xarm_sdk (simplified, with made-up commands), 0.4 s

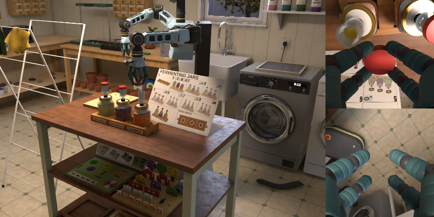R 475 -251 231, 0 0 -100, 39 -92 0, 22, tips 19 -19 131, 19 19 131, -19 19 131, -19 -19 131. L 256 629 245, 0 0 -100, 82 -58 0, 13, tips 19 14 130, 19 -15 130, -19 -18 131, -19 18 131. Base. Camera 25 2218 678, 6 -94 -34, -100 -7 1
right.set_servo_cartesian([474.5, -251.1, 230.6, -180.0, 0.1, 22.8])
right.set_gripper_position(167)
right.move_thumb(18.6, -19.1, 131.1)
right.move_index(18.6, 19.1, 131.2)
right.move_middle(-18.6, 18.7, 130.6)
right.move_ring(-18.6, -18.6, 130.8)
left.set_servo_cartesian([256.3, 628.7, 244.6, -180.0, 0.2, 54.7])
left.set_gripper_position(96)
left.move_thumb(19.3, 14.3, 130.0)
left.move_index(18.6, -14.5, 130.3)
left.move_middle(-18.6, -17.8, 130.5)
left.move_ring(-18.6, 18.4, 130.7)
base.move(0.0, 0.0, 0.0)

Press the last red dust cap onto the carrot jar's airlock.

right.set_gripper_position(169)
right.move_thumb(18.6, -19.9, 130.9)
right.move_index(18.6, 19.4, 130.8)
right.move_middle(-18.6, 18.8, 130.5)
right.move_ring(-18.6, -18.7, 130.7)
left.set_servo_cartesian([254.4, 630.8, 250.1, -180.0, -0.2, 54.7])
left.set_gripper_position(3)
left.move_thumb(18.6, 6.8, 127.4)
left.move_index(19.6, -0.6, 124.4)
left.move_middle(-17.6, -2.8, 124.6)
left.move_ring(-17.6, 1.3, 123.6)
